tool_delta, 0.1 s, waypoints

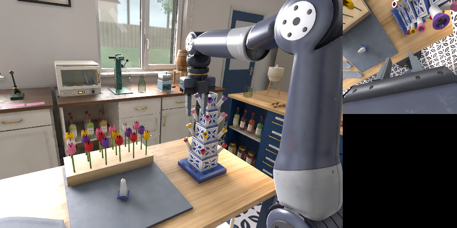R 99 224 669, 5 100 3, 95 -6 31, 46. Base. Camera 553, 2 34 94, 100 -5 0

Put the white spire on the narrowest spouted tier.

R500472519501499498500 B500500500
